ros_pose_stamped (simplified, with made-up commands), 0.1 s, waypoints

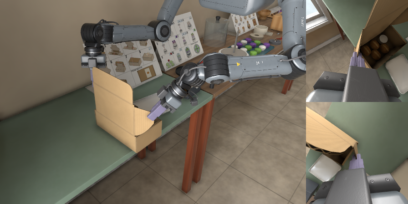R 642 -214 990, 16 15 -98, 73 -68 1, 2. L 617 96 978, 48 -43 -77, -67 -74 -1, 2. Camera 1133 603 1520, -59 -58 -56, -70 71 1
right_pose: {position: {x: 0.6424, y: -0.2142, z: 0.9902}, orientation: {x: -0.911, y: -0.399, z: -0.102, w: 0.037}}
right_gripper: {position: 0.0020}
left_pose: {position: {x: 0.6174, y: 0.0962, z: 0.9779}, orientation: {x: 0.876, y: -0.340, z: 0.321, w: 0.118}}
left_gripper: {position: 0.0023}

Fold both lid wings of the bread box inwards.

right_pose: {position: {x: 0.6269, y: -0.1932, z: 0.9886}, orientation: {x: -0.983, y: -0.138, z: -0.123, w: 0.013}}
right_gripper: {position: 0.0000}
left_pose: {position: {x: 0.5990, y: 0.0632, z: 0.9757}, orientation: {x: 0.929, y: -0.091, z: 0.358, w: 0.033}}
left_gripper: {position: 0.0000}
